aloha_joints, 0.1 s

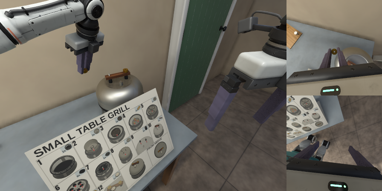R joints 131 48 -104 114 -59 95 -131, 369 -200 313, 0 0 -100, 26 -97 0, 128. L joints 107 28 -93 66 73 -107 100, 609 317 305, 17 44 -88, 93 -36 0, 24. Torso joints 331. Base. Camera 155 9 550, 77 8 -63, 10 -99 0
[1.861, 0.492, -1.624, 1.151, 1.277, -1.869, 1.749, 0.19, 2.281, 0.841, -1.820, 1.986, -1.032, 1.656, -2.294, 1.00, 0.331, 0.000, 0.000, 0.000]

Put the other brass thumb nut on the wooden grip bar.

[1.861, 0.485, -1.624, 1.148, 1.277, -1.871, 1.752, 0.11, 2.281, 0.845, -1.820, 1.987, -1.033, 1.657, -2.295, 1.00, 0.331, 0.000, 0.000, -0.050]
